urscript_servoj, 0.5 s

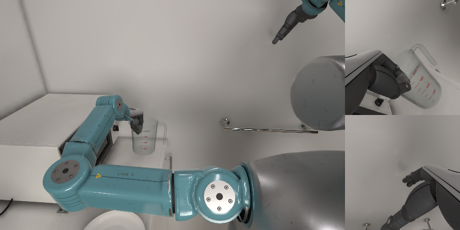R joints 136 3 -68 46 -110 95 -101, 578 -23 536, 29 43 -85, 89 -46 7, 96, tips 15 -12 123, 21 106 124, 4 106 125. L joints -31 85 51 98 98 -56 -13, 481 501 177, 18 -4 -98, -95 26 -19, 0, tips 15 -40 123, 20 -52 125, 5 -54 125. Torso joints 309. Camera -229 304 613, 89 7 -45, 7 -100 0
servoj([2.3713, 0.0475, -1.1820, 0.8091, -1.9283, 1.6500, -1.7629]) # right
rq_move(0) # right
set_thumb([0.015, -0.012, 0.123]) # right
set_index([0.021, 0.106, 0.124]) # right
set_middle([0.004, 0.106, 0.125]) # right
servoj([-0.5421, 1.4918, 0.8962, 1.7074, 1.7018, -0.9860, -0.2209]) # left
rq_move(255) # left
set_thumb([0.015, -0.040, 0.123]) # left
set_index([0.020, -0.052, 0.125]) # left
set_middle([0.005, -0.054, 0.125]) # left
set_torso([0.309])

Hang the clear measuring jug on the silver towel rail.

servoj([2.3717, 0.0506, -1.1879, 0.8135, -1.9227, 1.6478, -1.7600]) # right
servoj([-0.3163, 1.4699, 0.6980, 1.7094, 1.6743, -1.0141, -0.2170]) # left
set_thumb([0.019, -0.067, 0.110]) # left
set_index([0.019, -0.031, 0.116]) # left
set_middle([0.005, -0.044, 0.119]) # left
